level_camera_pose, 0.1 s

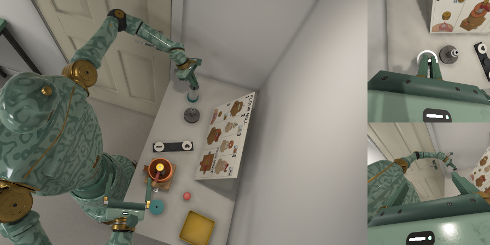R -122 826 166, 4 7 100, 98 18 -6, 110. L 125 1112 725, 48 83 -28, -51 1 -86, 7. Base. Camera 1260, 6 91 41, 100 -6 0
R469707292504507600598518494110 L531778431548583472449501414007 B500500500

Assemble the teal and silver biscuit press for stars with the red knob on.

L531778431548583472449501414030
